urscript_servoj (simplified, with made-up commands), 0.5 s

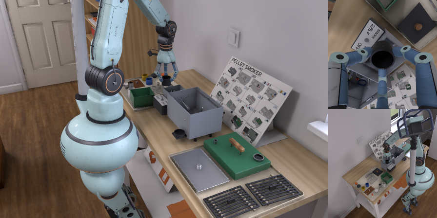R joints -23 7 127 -1 42 14, 334 144 189, 1 2 -100, 99 16 1, 41, tips 0 -29 146, 25 15 146, -24 15 146. Torso joints 321. Base. Camera -236 -1088 786, 36 79 -50, 91 -41 -1
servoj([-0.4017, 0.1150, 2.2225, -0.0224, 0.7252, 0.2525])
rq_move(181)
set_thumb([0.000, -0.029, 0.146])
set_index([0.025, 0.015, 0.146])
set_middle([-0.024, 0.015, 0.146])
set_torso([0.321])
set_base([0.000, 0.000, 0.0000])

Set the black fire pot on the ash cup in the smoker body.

servoj([-0.0092, 0.0593, 2.1900, 0.0072, 0.8107, 0.2378])
rq_move(207)
set_thumb([0.000, -0.015, 0.141])
set_index([0.008, 0.006, 0.139])
set_middle([-0.008, 0.005, 0.139])
